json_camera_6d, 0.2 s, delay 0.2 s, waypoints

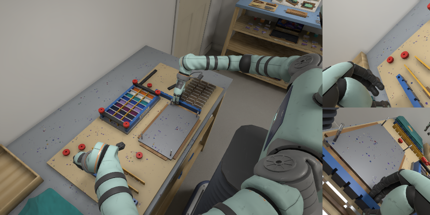R 89 -38 1058, 0 62 79, -53 67 -52, 19, tips 12 24 104, 20 55 105, 5 55 105. L -249 205 683, -10 66 75, 91 37 -21, 18, tips 12 -24 105, 20 -55 105, 5 -55 105. Base. Camera 784, 5 -68 -73
{"right": {"position": [0.089, -0.038, 1.058], "rotation": [0.847, 0.421, -0.324, -0.531, 0.666, -0.524], "gripper": 0.019, "thumb": [0.012, 0.024, 0.104], "index": [0.020, 0.055, 0.105], "middle": [0.005, 0.055, 0.105]}, "left": {"position": [-0.249, 0.205, 0.683], "rotation": [0.408, -0.658, 0.633, 0.908, 0.366, -0.205], "gripper": 0.018, "thumb": [0.012, -0.024, 0.105], "index": [0.020, -0.055, 0.105], "middle": [0.005, -0.055, 0.105]}, "base": [0.000, 0.000, 0.000]}

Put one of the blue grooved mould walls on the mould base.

{"right": {"position": [0.089, -0.039, 1.058], "rotation": [0.843, 0.425, -0.331, -0.538, 0.658, -0.527], "gripper": 0.019, "thumb": [0.012, 0.024, 0.104], "index": [0.020, 0.055, 0.105], "middle": [0.005, 0.055, 0.105]}, "left": {"position": [-0.239, 0.207, 0.682], "rotation": [0.657, -0.532, 0.534, 0.748, 0.543, -0.381], "gripper": 0.019, "thumb": [0.013, -0.024, 0.105], "index": [0.020, -0.055, 0.105], "middle": [0.005, -0.055, 0.105]}, "base": [0.000, 0.000, 0.000]}
